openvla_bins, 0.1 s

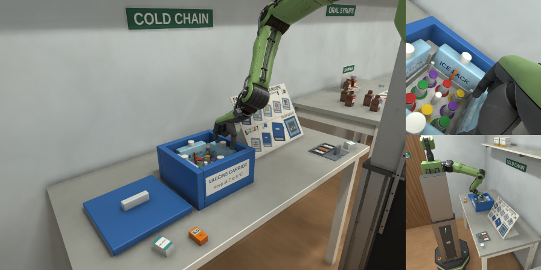R 78 29 922, -3 92 40, -67 -31 67, 38, tips 15 10 124, 15 83 125, 6 44 74, -10 40 66. Base. Camera 548, -4 -92 -39

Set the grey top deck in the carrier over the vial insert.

138 124 128 124 146 145 100 128 128 128 128 128 128 128 128 128 128 128 128 128 128 128
